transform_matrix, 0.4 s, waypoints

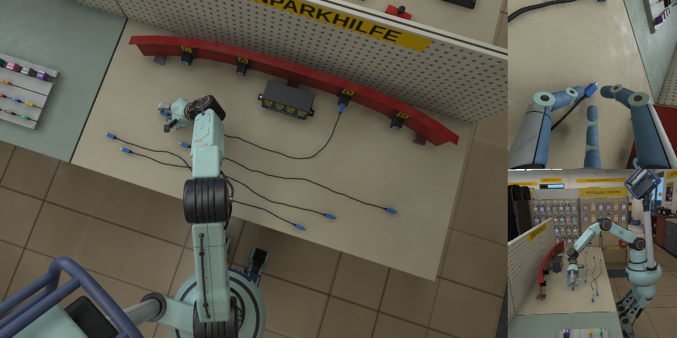R 527 388 37, -1 71 -70, 86 36 35, 30, tips 0 -23 147, 20 11 146, -20 12 147. Base. Camera 275 -9 1193, 13 4 -99, 30 -95 0
matrix: -0.506 0.863 -0.013 0.527 0.600 0.362 0.714 0.388 0.620 0.353 -0.700 0.037; gripper: 0.030; thumb: 0.000 -0.023 0.147; index: 0.020 0.011 0.146; middle: -0.020 0.012 0.147
base: 0.000 0.000 0.000

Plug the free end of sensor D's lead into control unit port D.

matrix: -0.510 0.860 -0.008 0.528 0.598 0.361 0.715 0.405 0.618 0.360 -0.699 0.017
